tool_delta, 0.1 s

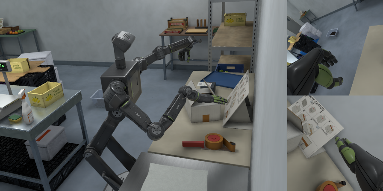R 335 843 1518, 31 95 6, 94 -31 16, 30, tips 55 104 74, 27 143 96, 5 153 102, -18 145 98, -40 123 85. L 294 786 2321, -1 100 0, 48 0 -88, 45, tips 15 -17 125, 21 -77 125, 4 -77 125, -13 -77 121, -27 -80 109. Base. Camera 1845, -4 42 90, 100 9 0

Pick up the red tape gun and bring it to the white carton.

R500500500t500500500i500500500r500500499l500500500 L500500500500500500501t500500500i500500500m500500500r500500500l500500500 B499491494
